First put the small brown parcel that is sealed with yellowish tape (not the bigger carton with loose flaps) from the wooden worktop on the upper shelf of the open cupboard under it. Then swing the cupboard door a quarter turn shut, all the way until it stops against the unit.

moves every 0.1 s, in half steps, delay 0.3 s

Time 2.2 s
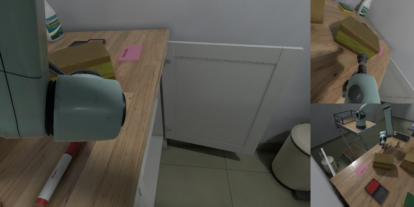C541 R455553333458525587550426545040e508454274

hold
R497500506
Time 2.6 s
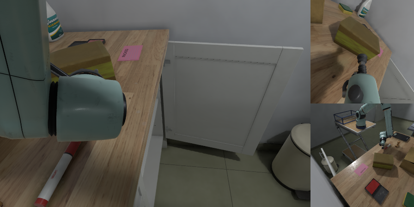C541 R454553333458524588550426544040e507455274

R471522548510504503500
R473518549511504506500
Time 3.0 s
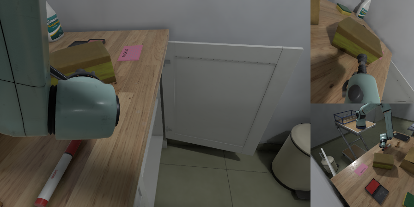C541 R451556339459520589552425541000e505460275

R491500523
R493496519
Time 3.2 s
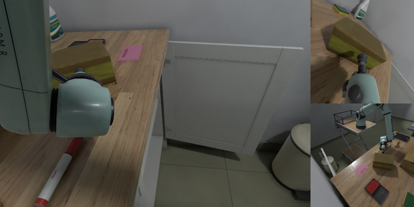C541 R447558344460516590554424537000e502466278

R496496516
R499498510
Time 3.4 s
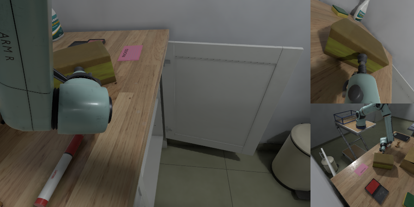C541 R446558347460514591555424536000e501468279

hold
R502492500
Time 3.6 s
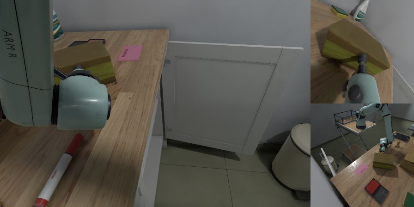C541 R445558350460514591555424536000e501469280

R502482500500502500500
R502466498502502500500
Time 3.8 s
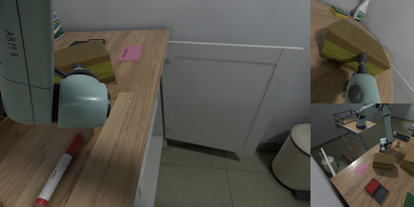C541 R445558350460514591555424535000e501470281

R505452495504500503500
R508446489506500503500
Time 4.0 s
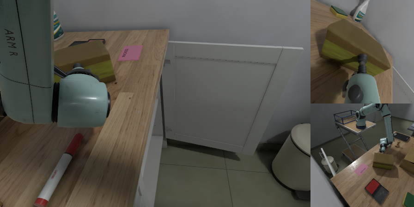C541 R445557350460514591555424535000e501470281

R508448487506500503500
R508458487
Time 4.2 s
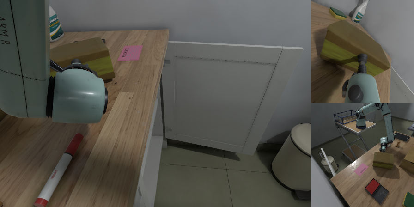C541 R445553350461513591555424534000e502467280

R506470489504500503500
R505482491
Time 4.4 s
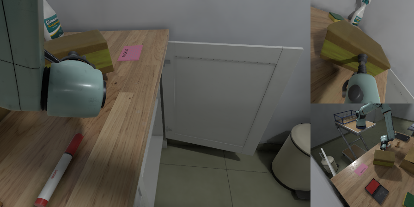C541 R445548349461511591556424533000e504463279

R505492497502500500500
R502496500
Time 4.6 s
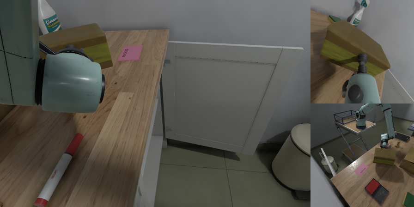C541 R446544347461510591556424532000e506460277

hold
hold
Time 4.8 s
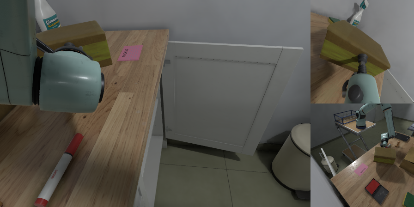C541 R446543346460509591556424532000e506458277

hold
hold
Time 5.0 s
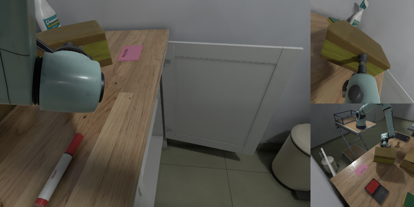C541 R446543346460509591556424532000e506458276

R504496501
R504494501
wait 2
R506498501
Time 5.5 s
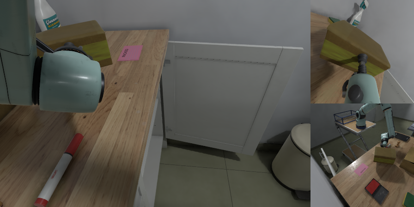C541 R446542346460509591556424532000e506458276

R518498503
R534496505500502500500
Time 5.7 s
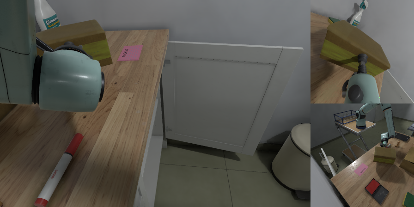C541 R447542346460509591556424532000e506458276

R553494508500504500500
R573494511
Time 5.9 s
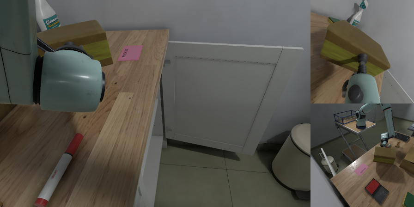C541 R447542346460509591556424532000e506458276

R591496513502506500500
R603494515502508500500
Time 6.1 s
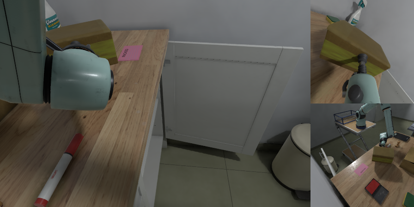C541 R451542347461509592556424531000e507457277

R609494516500506500500
R611496516500506500500
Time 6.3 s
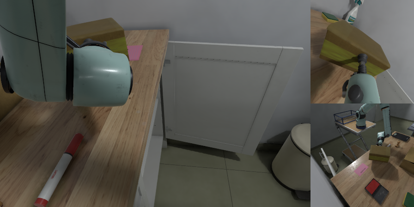C541 R460542348462509592557424531000e509454277

R609498514502506500500
R609498514502506502500
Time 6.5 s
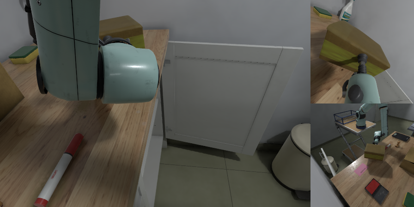C541 R472542350465509593557423529000e512452279

R611500516500506502500
R609506516500506500500
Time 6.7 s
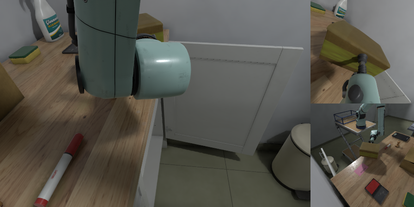C541 R484541352467509594558423528000e514449280

R609510518
R607516517502504500500
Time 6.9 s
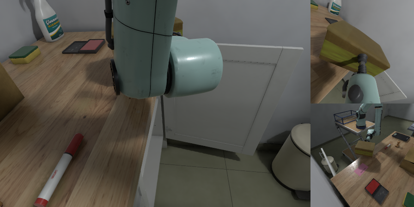C541 R495541353468508594559424527000e516448283

R605524517
R602532519500500500500
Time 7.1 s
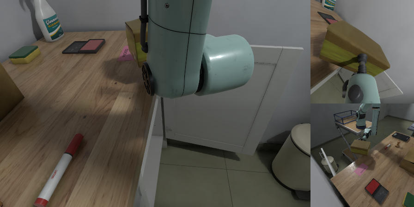C541 R507542355470509595559424526000e518447286

R596546522498498500500e496562566
R586560522498496500500e494582572
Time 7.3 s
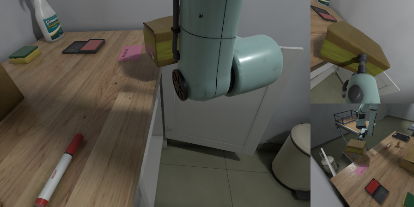C541 R519545357471508595560424525000e519449291

R570574522500492498500e495600578
R555586522500488498500e499614577
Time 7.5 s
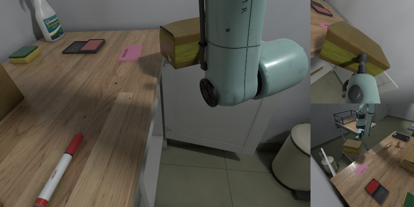C541 R530549359470509595560424526000e520454297

R531596521498484500500e499620564
R511600520498482500500e499618550
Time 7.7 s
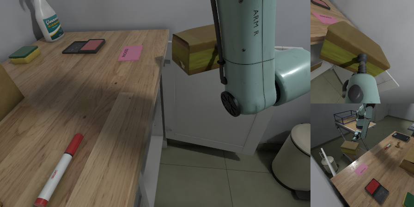C541 R538556362468510594559424527000e519463305

R490600517500480500500e497612534
R476600515500478500500e495606521
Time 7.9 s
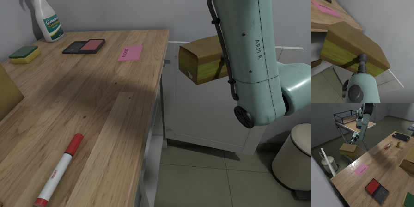C541 R543567364463510593557424531000e519475314

R460596514500476500500e493598509
R452592513500476500500e492588501
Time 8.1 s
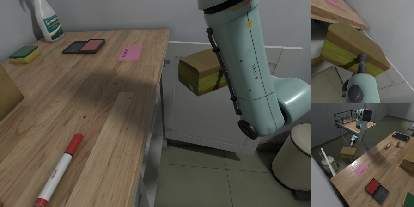C541 R543578367457511590554424535000e518488320

R442586510500476500500e491580495
R434580509500474500500e492574489
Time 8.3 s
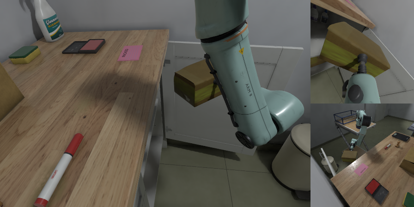C541 R540589368449511585551424540000e518500322

R428576508500474500500e492566485
R422572507500474500500e492562483
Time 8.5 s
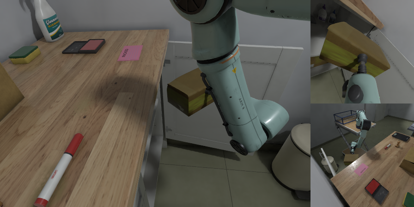C541 R534600370441511580547424544000e517511322

R417564504500474500500e493556481
R415560504500474498500e493552481
